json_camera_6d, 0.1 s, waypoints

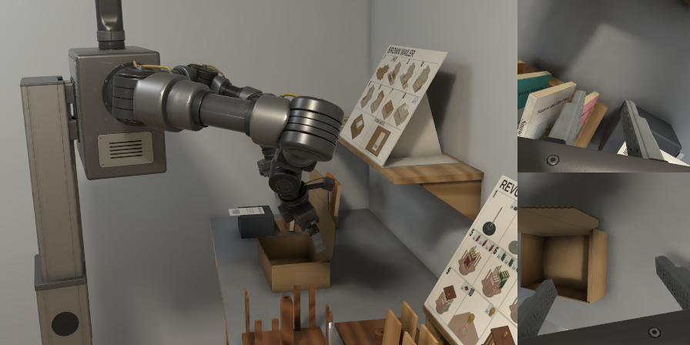R 120 144 1597, 29 68 67, 39 55 -73, 110. L 82 63 2087, 27 94 23, -91 32 -26, 41. Base. Camera 711, -3 -97 -23
{"right": {"position": [0.120, 0.144, 1.597], "rotation": [0.872, -0.476, 0.110, 0.395, 0.554, -0.733], "gripper": 0.110}, "left": {"position": [0.082, 0.063, 2.087], "rotation": [0.314, 0.137, -0.939, -0.910, 0.324, -0.257], "gripper": 0.041}, "base": [0.000, 0.000, 0.000]}

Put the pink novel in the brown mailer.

{"right": {"position": [0.120, 0.145, 1.596], "rotation": [0.873, -0.476, 0.110, 0.395, 0.554, -0.733], "gripper": 0.110}, "left": {"position": [0.089, 0.052, 2.117], "rotation": [0.234, 0.179, -0.956, -0.938, 0.300, -0.174], "gripper": 0.041}, "base": [0.000, 0.000, 0.000]}
